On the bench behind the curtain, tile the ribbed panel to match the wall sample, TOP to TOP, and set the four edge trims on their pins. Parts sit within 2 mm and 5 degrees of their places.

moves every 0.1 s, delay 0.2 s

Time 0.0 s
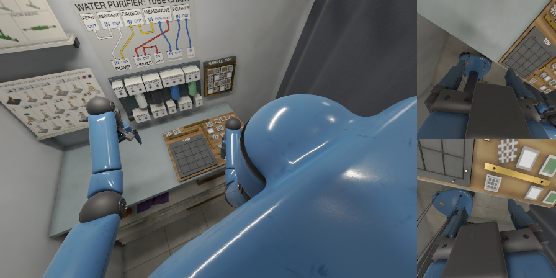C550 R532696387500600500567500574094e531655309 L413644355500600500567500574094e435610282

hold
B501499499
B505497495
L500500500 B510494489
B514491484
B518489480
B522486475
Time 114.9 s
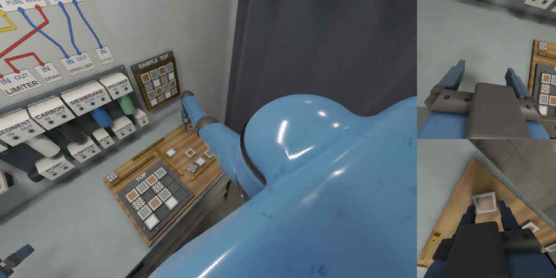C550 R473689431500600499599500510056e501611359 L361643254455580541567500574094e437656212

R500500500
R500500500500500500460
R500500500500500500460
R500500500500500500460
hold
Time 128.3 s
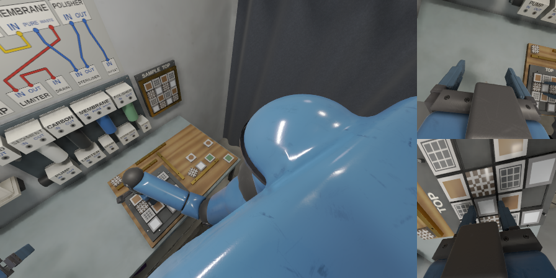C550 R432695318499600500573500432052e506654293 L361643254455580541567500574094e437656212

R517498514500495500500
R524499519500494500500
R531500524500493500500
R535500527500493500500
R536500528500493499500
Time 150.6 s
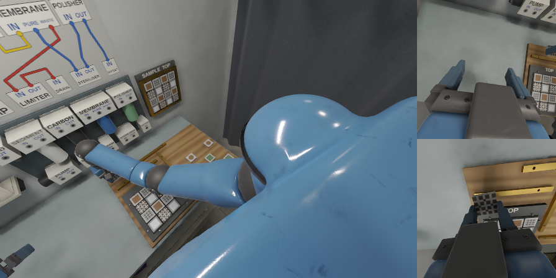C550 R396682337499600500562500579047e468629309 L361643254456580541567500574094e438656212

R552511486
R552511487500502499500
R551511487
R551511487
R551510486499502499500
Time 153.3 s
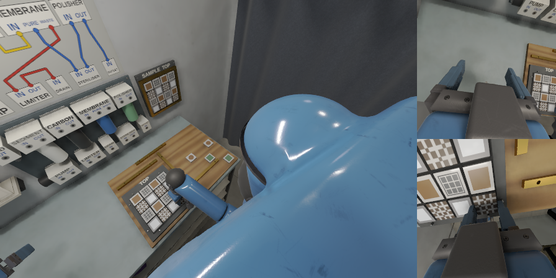C550 R471697318500600500568500573056e539658280 L361643254455580541567500574094e437656212

hold
R500496500
R500492500500499500468
R502492502500496500500
R504495505500492500500
R506498509500487500500
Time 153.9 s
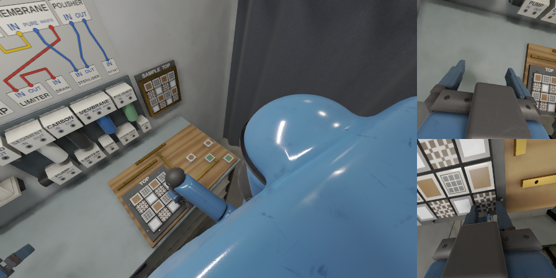C550 R471695318500600500566500575027e538658280 L361643254455580541567500574094e438656212

R508499513500483500500
R511500516500482500500
R513500518500482500500
R514500518500482499500
R514499519501481499500
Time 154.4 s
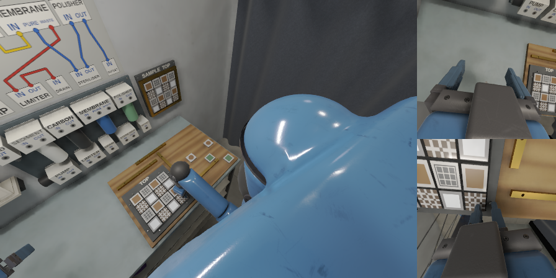C550 R476694326499600499540501592024e537658279 L361643254455580541567500574094e438656212

R513499519501481500500
R513500519500482500500
R514500519500482500500
R514500519501481500500
R513500519501481499500
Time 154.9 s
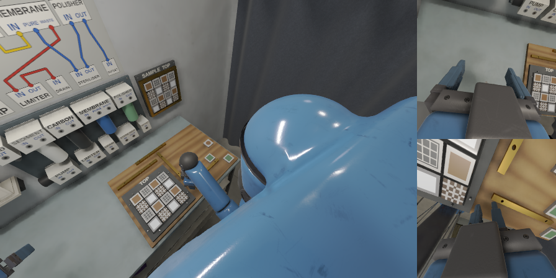C550 R484694337500600499506501600024e535658279 L361643254455580541567500574094e438656212

R513500519501482499500
R513500519500482500500
R513500519500481500500
R513499519501481500500
R514499519501482500500
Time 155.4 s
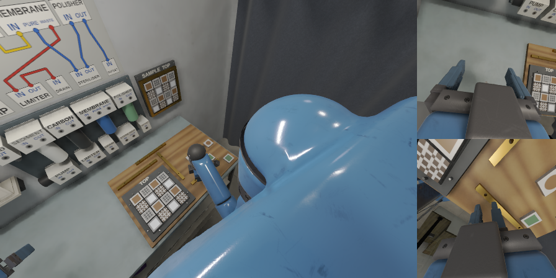C550 R492694348500600500466500594024e532658282 L361643254455580541567500574094e438656212

R514500519500482499500
R513500518500482499500
R512501517500482500500
R510502515501483500500
R508504511501487500500
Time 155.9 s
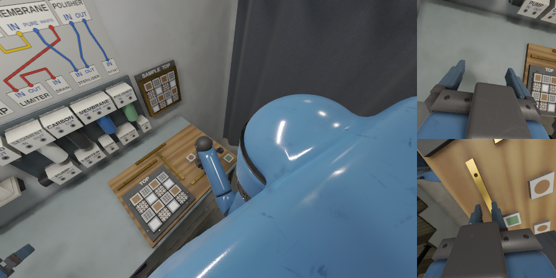C550 R498694358500600499439500579024e529658288 L361643254455580541567500574094e438656212

R506506507500491500500
R503504504500495500500
R501502502
R500501501
hold
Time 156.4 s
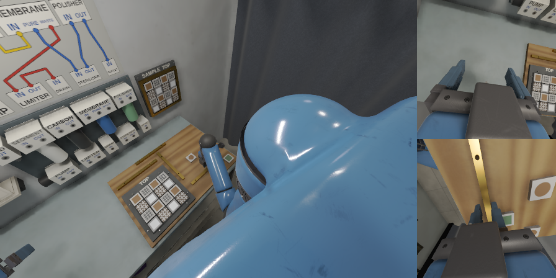C550 R501697361500600500427500569024e528658289 L361643254455580541567500574094e437656212

hold
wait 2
R500506500
R500512501
R500511500
R500507500
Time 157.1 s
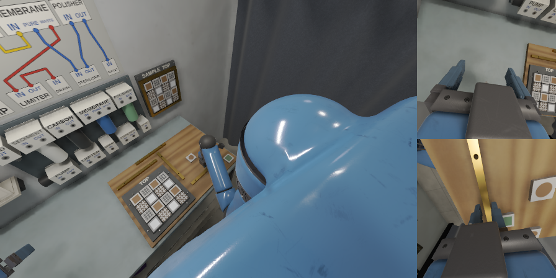C550 R501700362500600500428500569024e529658289 L361643254455580541567500574094e437656212

R500504500
hold
hold
R500499500500500500476
hold
hold
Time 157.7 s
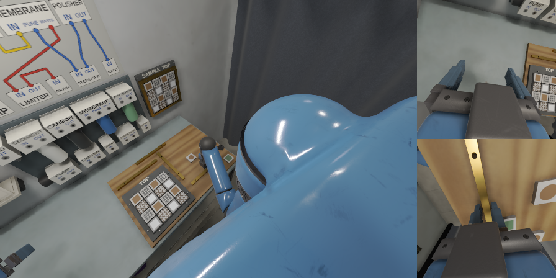C550 R501702362500600500428500569024e529658288 L361643254455580541567500574094e437656212

hold
R500498500
R500490500
R499482499
R498481498500504500500
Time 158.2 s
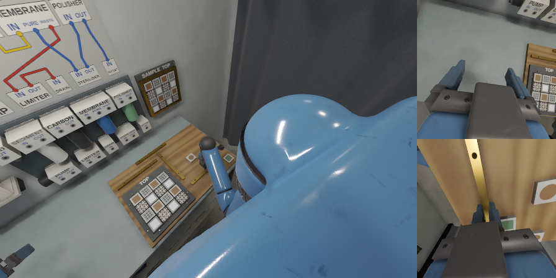C550 R501701362500600500428500569015e529658289 L361643254455580541567500574094e437656212

R496484497500508500500
R492490495500513500500
R489496493500517500500
R487500491500518500500
R485500490500518500500
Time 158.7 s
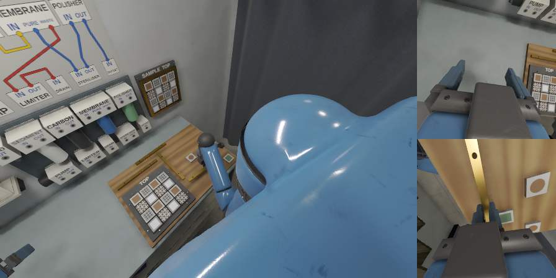C550 R497693359500600500442500582015e528658289 L361643254455580541567500574094e437656212

R484499490500518500500
R484499489500518500500
R484500489499518501500
R484500489499519501500
R484499489500519500500
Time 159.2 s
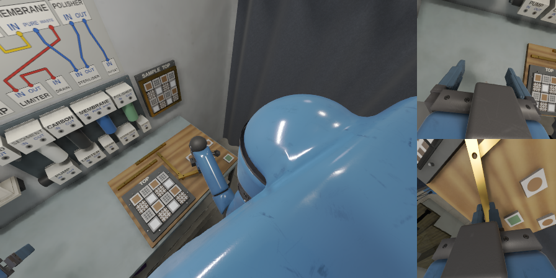C550 R489693354500600500474500597015e528658288 L361643254455580541567500574094e438656212

R484499489500518500500
R484500490500518500500
R484500490500518501500
R484499489500518501500
R484499489500518500500
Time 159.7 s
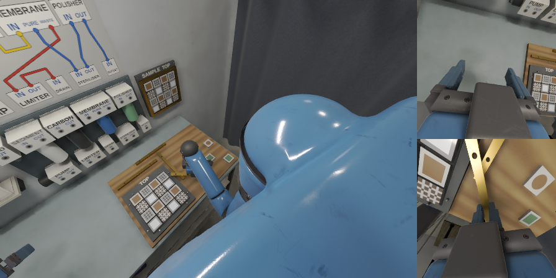C550 R480693348501600500510500600015e527658288 L361643254455580541567500574094e438656212

R484499489500518500500
R484499489500519501500
R484499490499519501500
R484500490499518500500
R485500490500517500500
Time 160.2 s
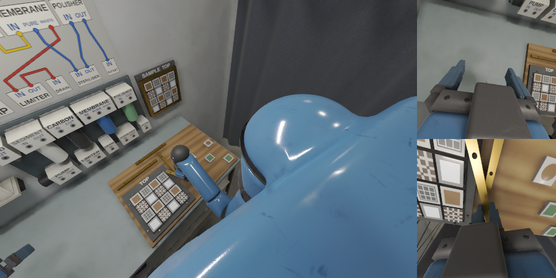C550 R472693342500600500541500591015e526658289 L361643254455580541567500574094e438656212

R488500491500516500500
R491500494500513501500
R494501496500509501500
R496502497500505500500
R498502499500502500500
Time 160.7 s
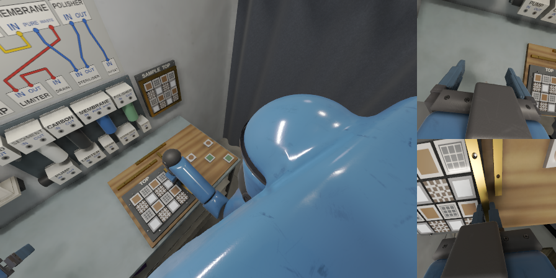C550 R465694338500600500566500575015e524658289 L361643254455580541567500574094e438656212

R499500500
hold
hold
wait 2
R500501500
R500503499
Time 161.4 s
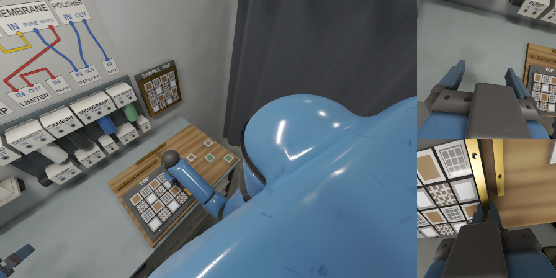C550 R464694337500600500568500574015e524658290 L361643254455580541567500574094e437656212

R500504499
R500504500
R500504500
R500503500500500500510
R501501500500500500509
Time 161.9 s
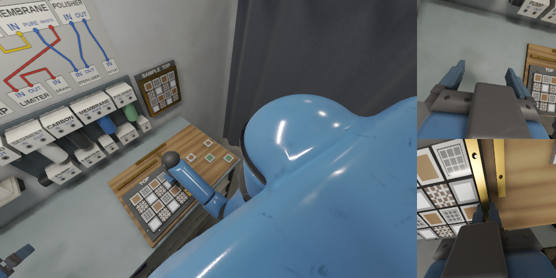C550 R464697337500600500568500574015e524658289 L361643254455580541567500574094e437656212

R501500500
hold
hold
hold
R500499500
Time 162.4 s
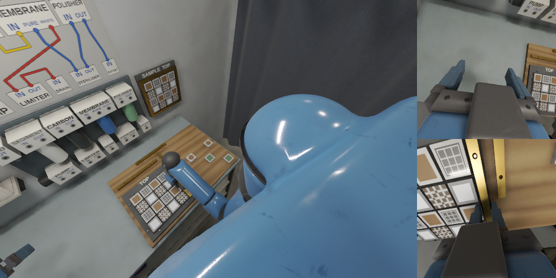C550 R464697337500600500568500574024e525658289 L361643254455580541567500574094e437656212

R500496500
R499492500500501500500
R497492502500504500500
R494495506500508500500
R489498510500513500500
R485500514500517500500 L500500500
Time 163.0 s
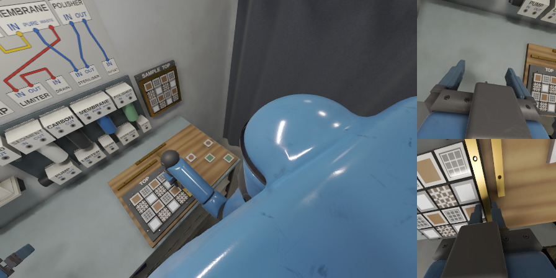C550 R463694339500600500572500569024e522658291 L361643254455580541567500574094e437656212

R480498518500518500500
R478497520500519500500
R477497521500519500500
R477496522500518500500
R477496522500518501500
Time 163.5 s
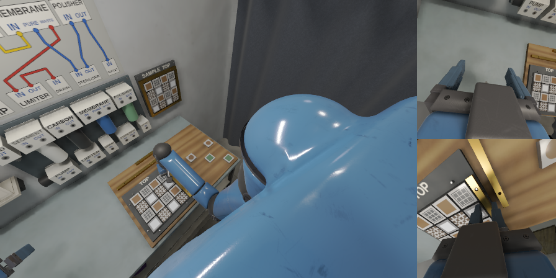C550 R452693348501600499592500540024e512655300 L361643254455580541567500574094e438656212

R477496521500518501500
R477496521501518500500
R477496521501519500500
R477496521500519500500
R477496522500518500500
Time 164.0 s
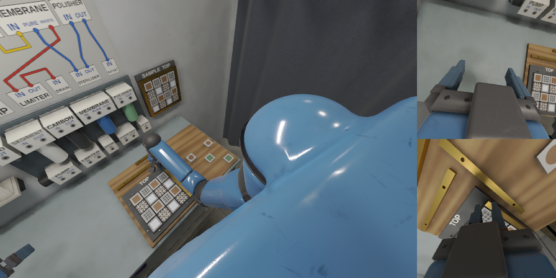C550 R437691361500600499600500502024e499649310 L361643254455580541567500574094e438656212

R477496522500518501500
R477496521501518501500
R477496521501518500500
R476496521500519500500
R477496521500519501500
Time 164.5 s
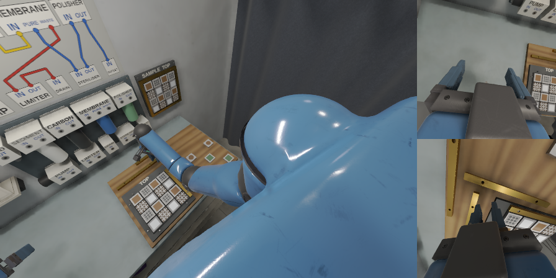C550 R424690373500600500594499467024e486638321 L361643254455580541567500574094e438656212

R477496521501518501500
R479497519501517500500
R482497517500516500500
R487497513500513501500
R491498508501509501500
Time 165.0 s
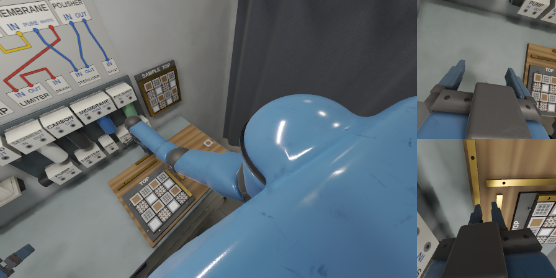C550 R414688383500600499580499440024e474621332 L361643254455580541567500574094e438656212

R495499504501505500500
R497499502500502500500
R499499501
hold
hold
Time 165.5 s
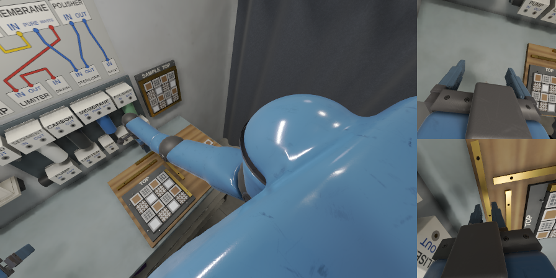C550 R411688385500600500574500432024e471614335 L361643254455580541567500574094e438656212

R500502500e500504500 L500502500e500503500
R500509500e500511500 L500509500e500510500
R500516500e500518500 L500516500e500517500
R500519500e500521500 L500519500e499520500
R500517500e500519500 L500517500e499518500
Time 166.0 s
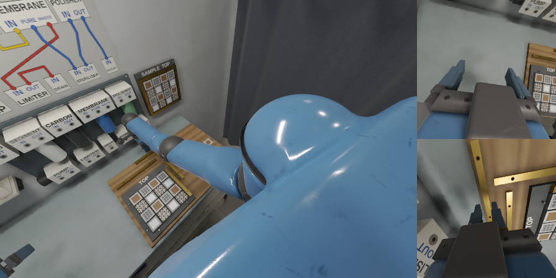C550 R411688385500600500574500432024e471614335 L361643254455580541567500574094e438654212

R500511500e500512500 L500510500e500511500
R500503500
hold
hold
hold
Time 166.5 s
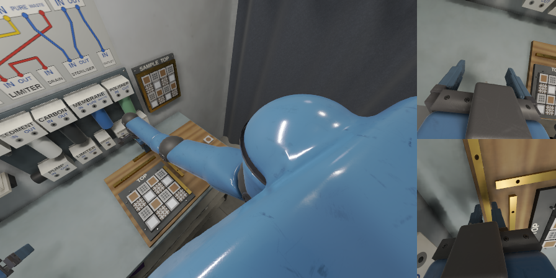C550 R411687385500600500574500433024e471615335 L361643254455580541567500574094e437656212

hold
R500506499
R500512499
R500511499
R500506500
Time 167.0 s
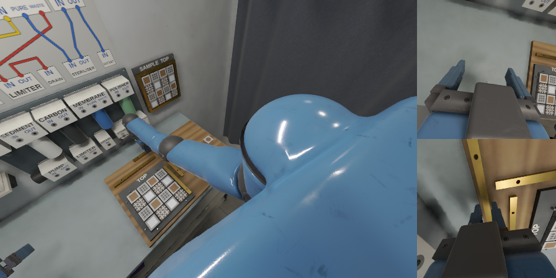C550 R411691385500600500574500433024e470614335 L361643254455580541567500574094e437656212

R501503500
R501501500
hold
R500500500500500500476
hold
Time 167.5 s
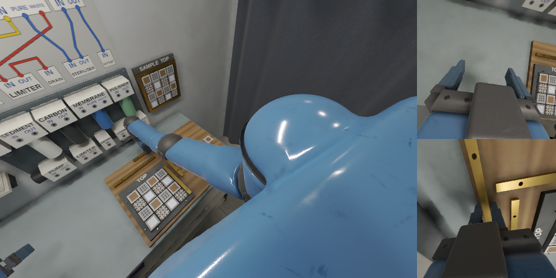C550 R411692385500600500574500433024e470613336 L361643254455580541567500574094e437656212

hold
hold
hold
hold
hold
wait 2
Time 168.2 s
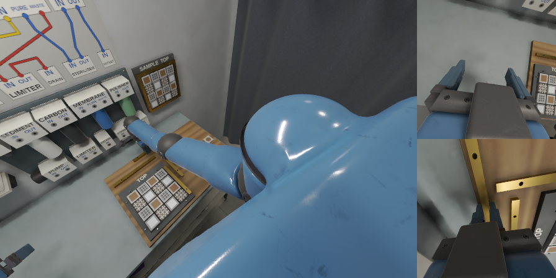C550 R411692385500600500574500433015e470612336 L361643254455580541567500574094e437656212

hold
R500497500e502499499 L500497500
R500490500e501493499 L500491500e501491500
R500483500e500485499 L501483499e501483500
R501479499e500481499 L501480499e501480500
R501481499e500481500 L501482499e502481499
R500488499e500487500 L500489500e502488499
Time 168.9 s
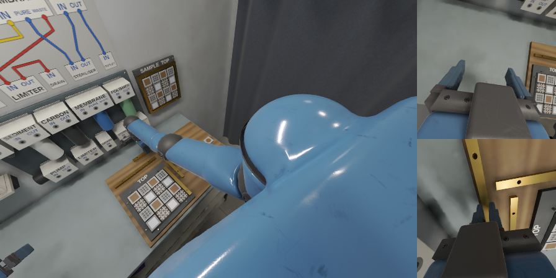C550 R411692385500600500574500433015e470613335 L361643254455580541567500574094e437655212

R500496500
L500500500
hold
hold
hold
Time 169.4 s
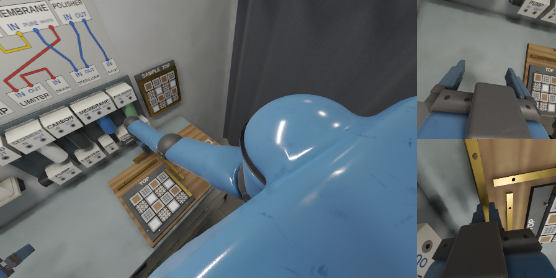C550 R411693385500600500574500433015e470612335 L361643254455580541567500574094e438656212

R501499494500496500500
R502499488500492500500
R503500480500487500500
R504500474500483500500
R505501466500482500500
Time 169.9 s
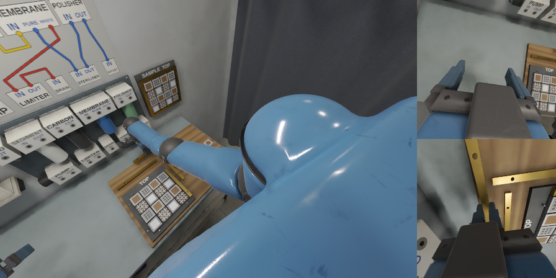C550 R411692382500600500579500439015e473621331 L361643254455580541567500574094e437656212

R506500462500482500500
R506500460500481500500
R506501460500481499500
R506501460500482499500
R506501460499482500500
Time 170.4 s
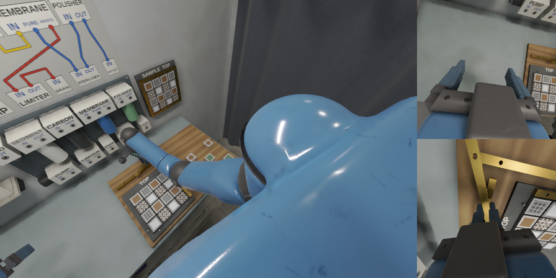C550 R414693362499600500596501471015e482637316 L361643254455580541567500574094e437656212

R506500460499482500500
R506500460500482500500
R505500460500481500500
R505500460500481499500
R506499460500482500500
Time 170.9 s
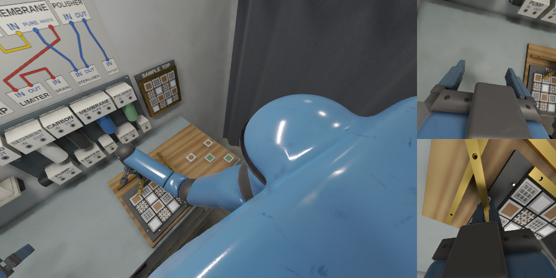C550 R418693340500600500600500506015e490646304 L361643254455580541567500574094e437656212

R506500460499482500500
R506500460499482500500
R506499460500482500500
R506499460500481500500
R505500461500481499500
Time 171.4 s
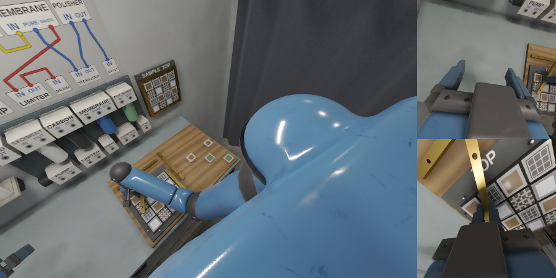C550 R421693317500600500591500541015e497651294 L361643254455580541567500574094e437656212

R505500465499483499500
R505500470499484500500
R504501477500487500500
R502502484500491500500
R501502490499495500500
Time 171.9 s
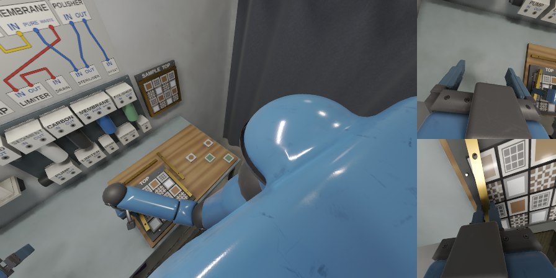C550 R424693297500600500571500570015e501653288 L361643254455580541567500574094e437656212

R501501495
hold
R500500500
hold
hold
hold
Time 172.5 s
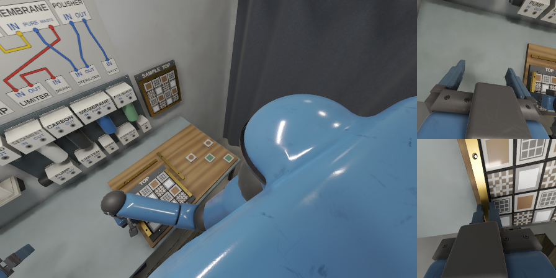C550 R424694294500600499568500573015e502654287 L361643254455580541567500574094e437656212

R500500500
R499502500500499500500
R499504500
R500504500
R501504500
R501505500500500500510
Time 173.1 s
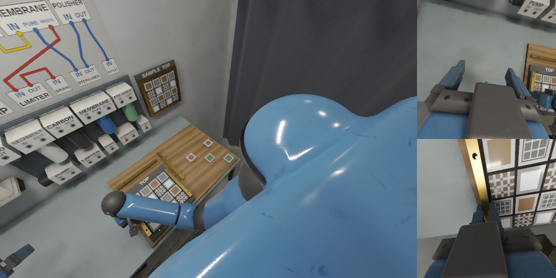C550 R424696295500600500568500574015e502654287 L361643254455580541567500574094e437656212

R500505500500500500509
hold
hold
R500499500
R501495500
